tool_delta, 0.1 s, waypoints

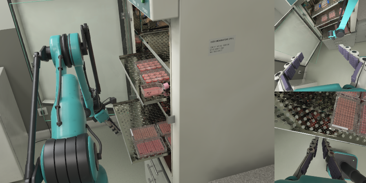R -158 811 1033, 44 89 11, 25 0 -97, 15. L -581 315 881, 66 52 54, 44 31 -84, 116. Camera 815, -4 50 86, 100 7 0

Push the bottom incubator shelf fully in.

R555501529500512500500 L501500501500500500500
